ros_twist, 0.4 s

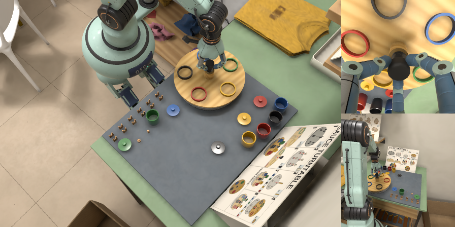R 351 95 149, 0 0 -100, 7 100 0, 27, tips 0 -20 146, 20 10 146, -19 11 146. Base. Camera 797 -463 1171, -36 27 -89, 71 70 -7

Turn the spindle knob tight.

twist: {linear: {x: 0.000, y: 0.000, z: 0.000}, angular: {x: -0.01, y: 0.01, z: -2.09}}
gripper: {position: 0.012}
thumb: {thumb_x: 0.000, thumb_y: 0.000, thumb_z: 0.000}
index: {index_x: 0.000, index_y: 0.000, index_z: 0.000}
middle: {middle_x: 0.000, middle_y: 0.000, middle_z: 0.000}
cmd_vel: {linear: {x: 0.000, y: 0.000}, angular: {z: 0.000}}
